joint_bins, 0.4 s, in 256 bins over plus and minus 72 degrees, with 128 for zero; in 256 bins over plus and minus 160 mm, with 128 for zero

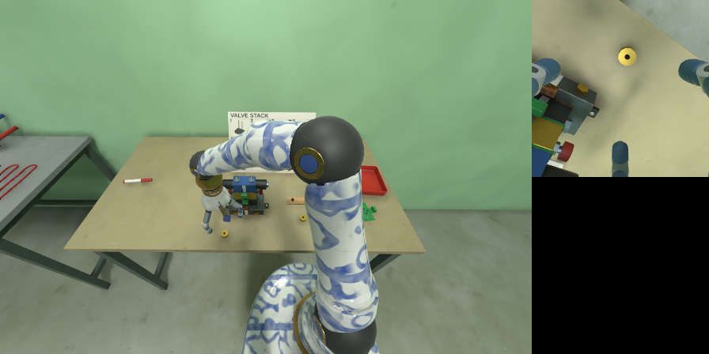R joints -18 25 34 107 -18 52 -31, 368 309 141, 1 1 -100, -3 100 1, 111, tips 0 -65 147, 55 32 147, -54 31 147. Torso joints 570. Base. Head 0 48. Camera 18 151 732, 67 0 -74, 0 -100 0

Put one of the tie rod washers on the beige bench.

129 118 115 113 142 148 173 148 128 136 128 118 122 128 137 123 127 128 128 128 128 128 128
